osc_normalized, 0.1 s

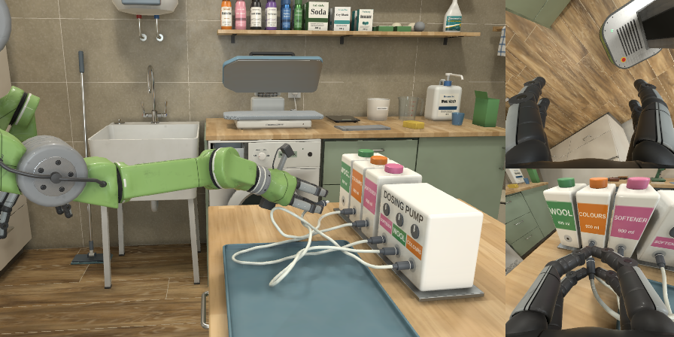R 455 -695 90, 50 -78 -38, -85 -53 -1, 0, tips 19 -2 147, 18 7 148, -18 14 146, -18 -10 146. L 381 -59 37, 0 0 -100, -86 52 0, 126, tips 18 74 147, 18 -74 147, -18 -74 147, -18 74 147. Base. Camera -470 -645 400, 96 10 -26, 10 -99 1

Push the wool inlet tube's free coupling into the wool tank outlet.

[0.006, 0.005, 0.000, 0.000, 0.000, 0.000, 1.00, 0.000, 0.000, 0.000, 0.000, 0.000, 0.000, 0.000, 0.000, 0.000, 0.000, 0.000, 0.000, 0.006, 0.005, -0.002, 0.000, 0.000, 0.000, -1.00, 0.000, 0.000, 0.000, 0.000, 0.000, 0.000, 0.000, 0.000, 0.000, 0.000, 0.000, 0.000, 0.108, 0.071, -0.031]
